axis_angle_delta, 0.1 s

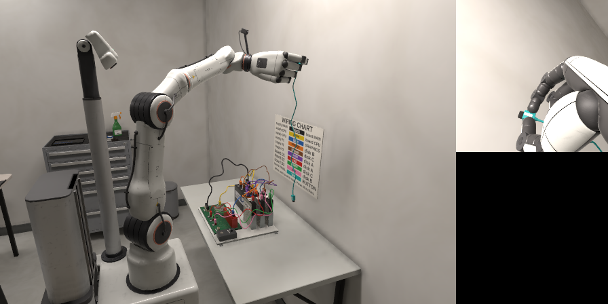R 676 132 818, 99 2 -14, 2 -100 -2, 1, tips 28 50 154, 29 80 156, 9 64 89, -15 61 79, -31 60 72. Base. Camera 19 -804 814, 34 89 -29, 93 -36 -1

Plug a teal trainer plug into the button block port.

position: 0.0 0.1 0.0; rotation: -0.64 0.13 -0.75 0.1; gripper: 0.0; thumb: 0.3 1.7 -0.8; index: 0.1 -1.6 -1.0; middle: 0.0 0.0 0.0; ring: 0.0 0.0 -0.1; little: 0.1 0.0 0.0
base: 0.0 -3.9 0.1
